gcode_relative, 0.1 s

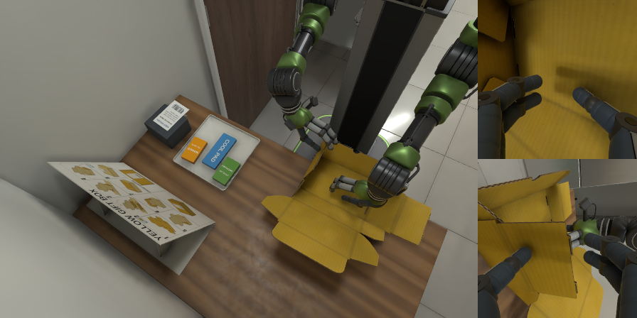R 437 -7 148, 12 86 -50, 7 50 86, 60, tips 0 -39 145, 12 38 146, -12 38 146. L 497 101 34, -2 -61 -79, 3 79 -61, 35, tips 0 27 146, 12 -26 146, -12 -26 146. Base. Camera 930 103 979, -34 -32 -88, -55 83 -9

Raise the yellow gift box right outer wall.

T1 G91 G1 X-0.8 Y-2.9 Z-0.1 A-0.6 B0.5 C-1.0 S59.2
T2 G91 G1 X0.0 Y0.0 Z0.0 A0.0 B0.0 C0.0 S58.9
